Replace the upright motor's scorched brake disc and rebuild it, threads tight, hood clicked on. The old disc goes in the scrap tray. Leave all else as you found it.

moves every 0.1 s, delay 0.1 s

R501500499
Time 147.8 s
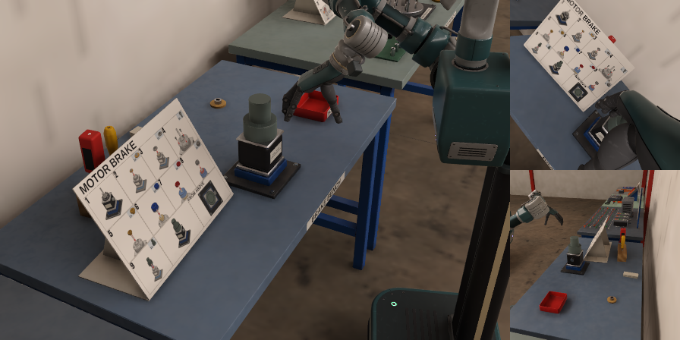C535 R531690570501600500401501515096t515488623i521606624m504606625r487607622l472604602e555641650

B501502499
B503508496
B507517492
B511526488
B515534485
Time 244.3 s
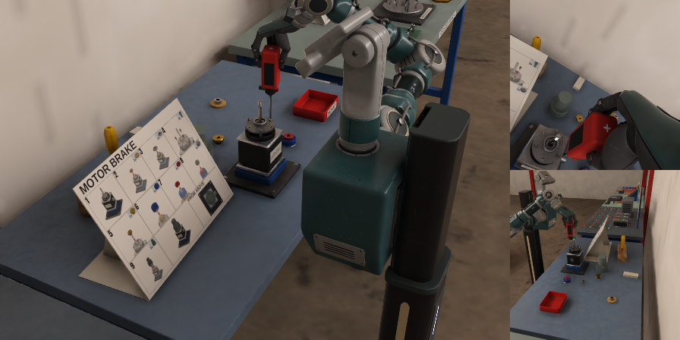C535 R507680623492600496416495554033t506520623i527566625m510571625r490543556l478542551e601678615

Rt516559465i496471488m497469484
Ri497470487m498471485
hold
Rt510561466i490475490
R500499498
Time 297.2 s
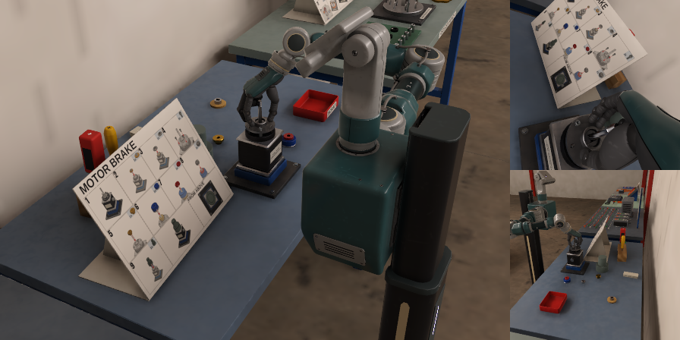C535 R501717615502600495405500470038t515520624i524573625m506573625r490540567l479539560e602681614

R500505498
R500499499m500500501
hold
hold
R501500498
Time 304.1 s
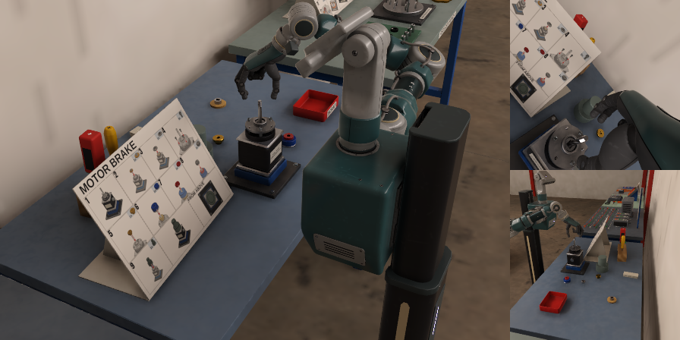C535 R500699617500600500401500512058t515510624i523583626m506583625r490540566l479539559e601680615

R501502498500493500500i500491500m500495500
R501503498500489500500t500505500i500491500m500495500
R500504498500485500500t500504500i500495500m500495500
R500506498500484500500t500504500i500497500m500495500
R500508498500484500500t500504500
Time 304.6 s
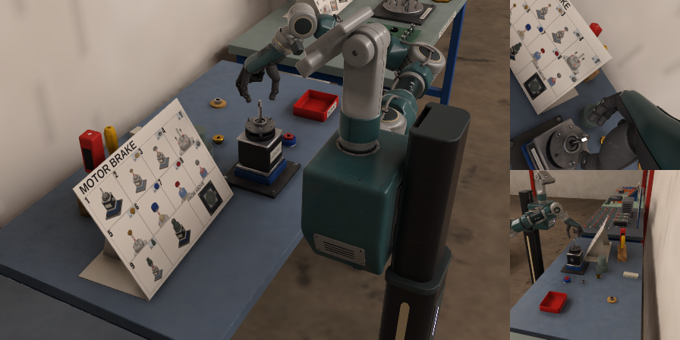C535 R501700616500600500400500494045t515516624i523575626m506577625r490540566l479539559e601680615

R501512498501486500500t500502500i500498500m500499500
R501517498501489500500t501511499i500494499m500495499r500500499l500500499
R501520499500491500500t500502500i500499500m500499500r499500500l501500500
R500521499500492500500i500502500r500500501
R500518499500494500500t499496500r500500501l500500501
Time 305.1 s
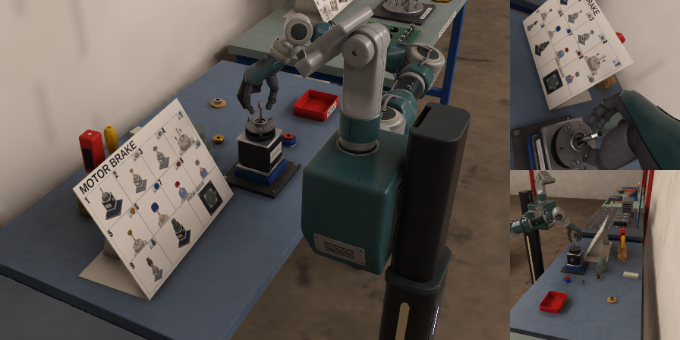C535 R501709616500600500404500472033t516523624i523571625m506572625r490540565l479539559e602680614

R500513499
R500507499
hold
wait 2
R501500498
R502502498
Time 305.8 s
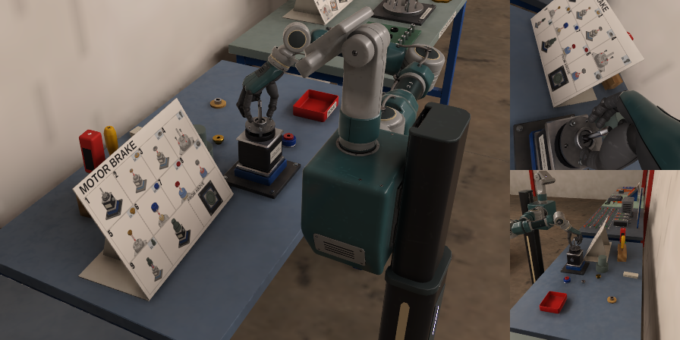C535 R501714616500600500405500469038t515520624i524574626m506573625r490540566l479539560e602680614

R502504498
R501505499
R500506499
R500506498
R500499499
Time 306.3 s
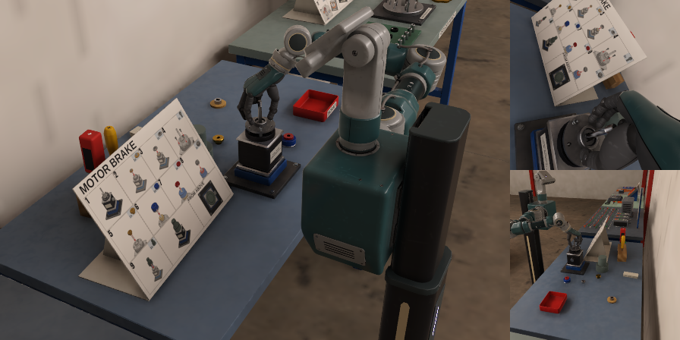C535 R501716616500600500405500469038t515520624i524574626m506573625r490540566l479539560e603681614

R500499499t501500501
hold
hold
hold
hold
R501499498500502501500t501502500i500499500
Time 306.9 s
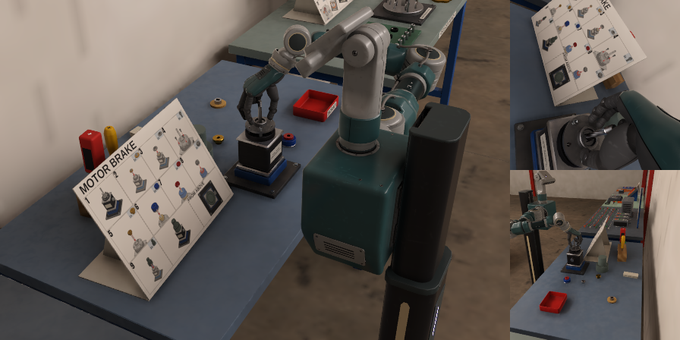C535 R501716616500600500405500469038t515520625i524574626m506573625r490540566l479539560e603681614

R501498498500504501500t501506499i500497499m500498499r500500499l500500499
Rt500502500i500498500m500499500r499500500l501500500
Rr499500500
Rt500498500r500500501
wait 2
R500501498
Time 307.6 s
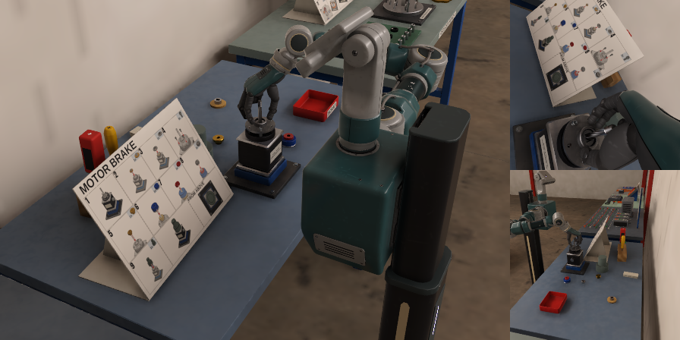C535 R501715616499600500404500472035t515522624i523572626m506572625r490540566l479539560e604680613

R500503498
R500505499
R500505499
R500505499
R500505499
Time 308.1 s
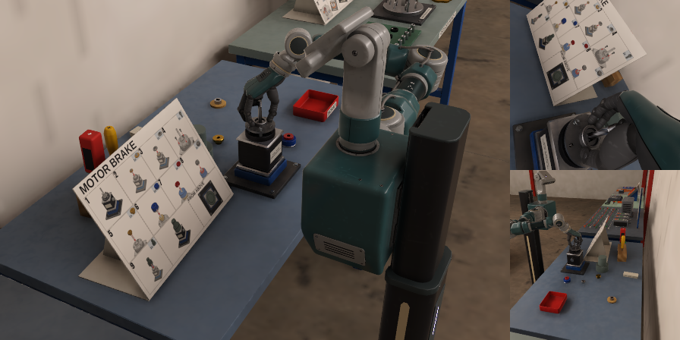C535 R501717616499600500404500472035t515522624i523572626m506572625r490540566l479539560e604681613

R500499499
hold
hold
R501500498
Rt499500500
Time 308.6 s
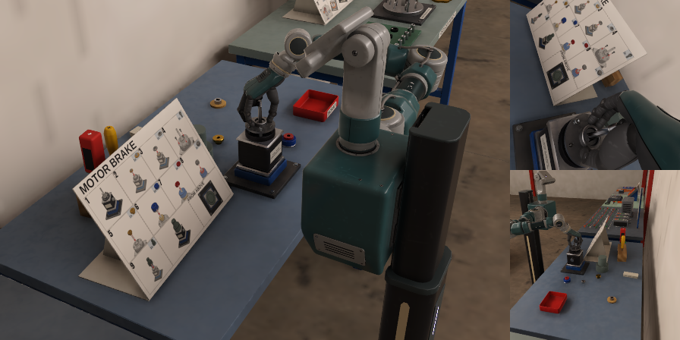C535 R501718616500600500404500472035t516522624i523571626m506572625r490540566l479539560e604681613

hold
Rt500501500i500498500m500499500
Rt500506500i500494500m500494500
R500501499t500510500m500490500
Rt500504500i500494500m501500500
Rt501511497i499494498m500496498r500500499l500500499
Rt503528490i498486495m500488494r500500497l500500497
Rt505542481i497479492m499480491
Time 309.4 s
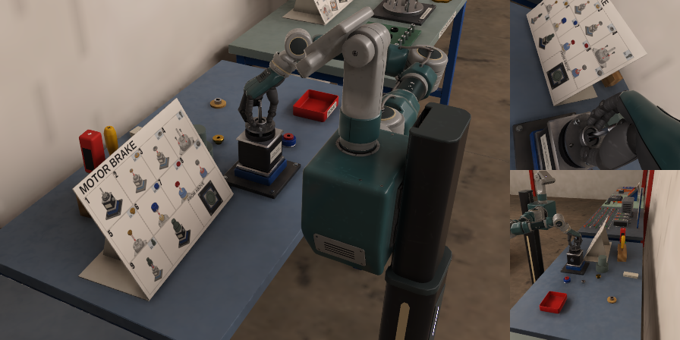C535 R501718616500600500404500472030t515523625i524567626m506570626r490540566l479539560e604681613

Rt505542481i497478492m499480491r500500497l501500497
R500501498500500500500t505542481i497477492m499479491r500500497l501500498
Rr500500497l501500498
R500500498r500500497l500500498
R500498499r500500497l500500498
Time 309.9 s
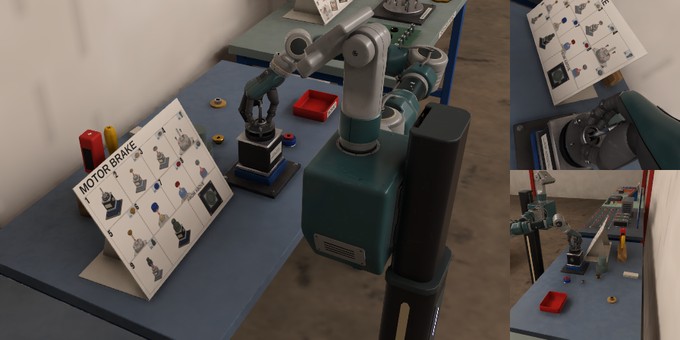C535 R501718616500600500404500472027t515526624i524566625m505569625r490540561l479539555e604681613

R500497499
R500496499t504537484i496480493m500481492r500501497l500501498
R501495498t503533487i497483494m500483493l500501498
R501495498t504537484i497480493m500481492
R500496499t505539483m500480492r499501499l500501499
